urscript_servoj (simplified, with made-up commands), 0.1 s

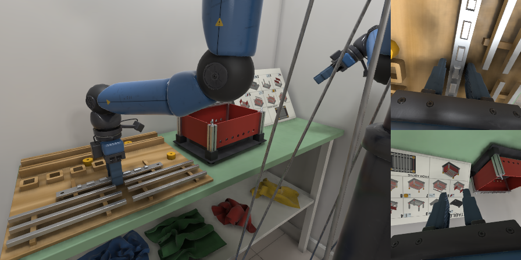R joints 47 2 109 48 -108 -78, 432 -361 252, 47 53 -70, -75 66 0, 26. L joints 46 -5 88 0 -83 60, 298 441 25, 0 0 -100, -96 -28 0, 36. Torso joints 845. Base. Camera -263 379 362, 89 -28 -35, -30 -95 0
right: servoj([0.8195, 0.0411, 1.9008, 0.8423, -1.8930, -1.3615])
right: rq_move(183)
left: servoj([0.8057, -0.0919, 1.5371, 0.0032, -1.4468, 1.0452])
left: rq_move(158)
set_torso([0.845])
set_base([0.000, 0.000, 0.0000])

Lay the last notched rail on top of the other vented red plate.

left: rq_move(255)
set_base([0.000, 0.000, -0.0001])
